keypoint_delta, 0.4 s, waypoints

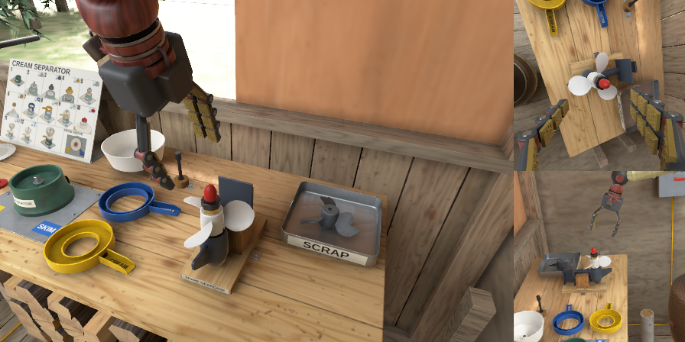R -101 250 418, 14 93 33, 46 -35 81, 95. Camera 579, 1 55 83, 100 -3 0

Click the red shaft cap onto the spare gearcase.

R495491487504502513502490509
